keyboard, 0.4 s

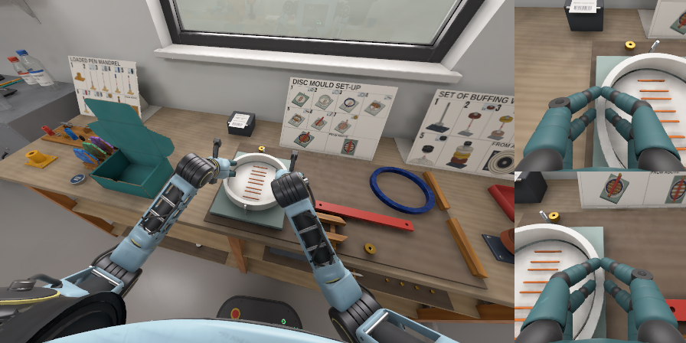R 109 470 376, 17 69 70, 97 1 -24, 0, tips 19 -6 130, 19 7 130, -19 12 131, -19 -13 132. L -112 469 430, 17 69 70, 97 0 -24, 0, tips 19 7 130, 19 -6 130, -19 -12 131, -19 13 132. Base. Camera 557, 0 76 65, 100 0 0

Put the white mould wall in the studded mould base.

R> f8 L> f8 s1
